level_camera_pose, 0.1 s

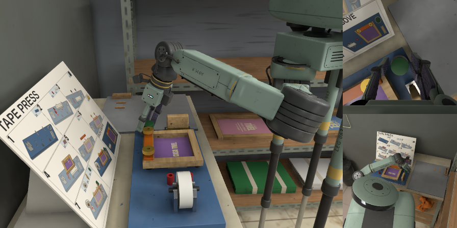R -83 394 794, -34 93 16, 41 0 91, 54. Base. Camera 1311, 0 42 91, 100 0 0
R479598448466593516541500591054 B500500500

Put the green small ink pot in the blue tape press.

R479595448
